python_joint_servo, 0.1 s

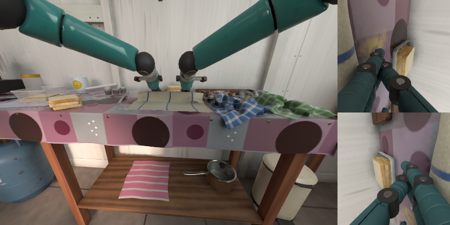R joints 118 29 -104 63 31 -50 -80, 800 -18 858, 89 0 -45, -45 -2 -89, 0, tips 0 22 143, 12 20 157, -12 15 156. L joints 108 47 -91 76 -157 48 92, 799 129 857, 89 -1 -45, 45 -1 89, 0, tips 0 -21 144, 12 -22 158, -12 -15 156. Torso joints 376. Base. Head 6 20. Camera 186 9 939, 93 9 -34, 10 -100 0
right.servo_j([2.054, 0.509, -1.818, 1.108, 0.550, -0.865, -1.401])
right.gripper.move(0.000)
right.move_thumb(0.000, 0.022, 0.143)
right.move_index(0.012, 0.020, 0.157)
right.move_middle(-0.012, 0.015, 0.156)
left.servo_j([1.881, 0.820, -1.591, 1.331, -2.745, 0.836, 1.611])
left.gripper.move(0.000)
left.move_thumb(0.000, -0.021, 0.144)
left.move_index(0.012, -0.022, 0.158)
left.move_middle(-0.012, -0.015, 0.156)
torso.move(0.376)
base.move(0.000, 0.000, 0.000)
head.move(0.098, 0.352)

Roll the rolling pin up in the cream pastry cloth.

right.servo_j([2.039, 0.480, -1.820, 1.036, 0.548, -0.829, -1.418])
right.move_thumb(0.000, 0.037, 0.133)
right.move_index(0.012, 0.005, 0.154)
right.move_middle(-0.012, -0.015, 0.146)
left.servo_j([1.873, 0.790, -1.589, 1.268, -2.753, 0.806, 1.601])
left.move_thumb(0.000, -0.035, 0.135)
left.move_index(0.012, -0.012, 0.156)
left.move_middle(-0.012, 0.003, 0.151)
head.move(0.100, 0.351)
